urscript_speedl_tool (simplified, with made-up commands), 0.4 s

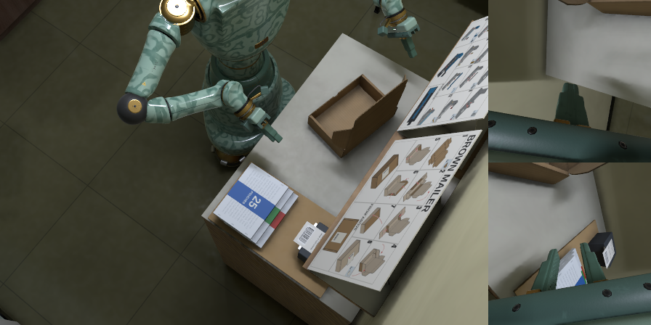R 19 1574 682, 67 58 -47, 40 -81 -43, 32. L 479 1577 979, 46 66 -60, -43 75 50, 0. Base. Camera 1725, -5 93 36, 100 5 0

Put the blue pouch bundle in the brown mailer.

right: speedl(in_tool([-0.205, -0.123, -0.047, -0.51, 0.02, -0.22]), a=5)
right: rq_move(188)
left: speedl(in_tool([-0.004, 0.000, 0.000, 0.01, -0.01, 0.05]), a=5)
left: rq_move(255)
set_base([0.000, 0.000, 0.000])
